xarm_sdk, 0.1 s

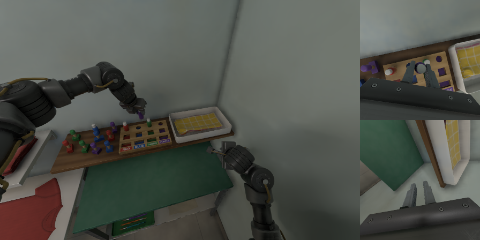R 534 -205 1084, 67 -4 -74, 74 -3 67, 18. L 720 215 1183, 45 -8 -89, -18 -98 0, 26. Base. Head 0 41. Camera 134 0 1644, 75 0 -66, 0 -100 0
right.set_servo_cartesian([533.9, -205.3, 1084.3, 138.1, 0.2, 87.1])
right.set_gripper_position(143)
left.set_servo_cartesian([719.9, 215.5, 1183.3, -180.0, -27.0, -10.4])
left.set_gripper_position(198)
base.move(0.0, 0.0, 0.0)
head.move(0.1, 41.4)

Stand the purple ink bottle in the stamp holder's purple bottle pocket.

right.set_servo_cartesian([533.7, -205.2, 1084.3, 138.1, 0.2, 87.2])
left.set_servo_cartesian([728.2, 190.6, 1183.1, -180.0, -27.0, -11.4])
left.set_gripper_position(153)
